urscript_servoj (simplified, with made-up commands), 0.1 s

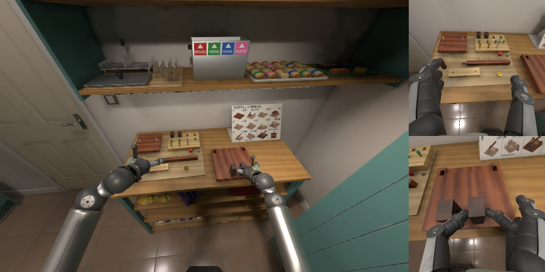R joints -3 6 1 104 -13 -49 101, 623 -238 118, 77 7 -64, 10 -100 0, 27, tips 0 -23 144, 23 78 145, 0 22 147, -23 82 144. L joints -5 26 3 132 -38 -65 147, 559 270 274, 82 1 -58, 1 -100 0, 126, tips 0 76 145, 23 -74 147, 0 -74 147, -23 -74 147. Torso joints 922. Base. Head 0 41. Camera 138 0 796, 75 0 -66, 0 -100 0
right: servoj([-0.0461, 0.1118, 0.0143, 1.8118, -0.2348, -0.8612, 1.7680])
right: rq_move(201)
right: set_thumb([0.000, -0.023, 0.144])
right: set_index([0.023, 0.078, 0.145])
right: set_middle([0.000, 0.022, 0.147])
right: set_ring([-0.023, 0.082, 0.144])
left: servoj([-0.0840, 0.4486, 0.0506, 2.3042, -0.6636, -1.1432, 2.5588])
left: rq_move(0)
left: set_thumb([0.000, 0.076, 0.145])
left: set_index([0.023, -0.074, 0.147])
left: set_middle([0.000, -0.074, 0.147])
left: set_ring([-0.023, -0.074, 0.147])
set_torso([0.922])
set_base([0.000, 0.000, 0.0000])
set_head([-0.0012, 0.7169])

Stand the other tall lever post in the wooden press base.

right: servoj([-0.0531, 0.1079, 0.0308, 1.8540, -0.2601, -0.8935, 1.7811])
right: rq_move(202)
right: set_thumb([0.000, -0.022, 0.143])
right: set_middle([0.000, 0.021, 0.145])
left: servoj([-0.0883, 0.4488, 0.0527, 2.3094, -0.6640, -1.1433, 2.5597])
set_base([0.000, 0.000, -0.0003])
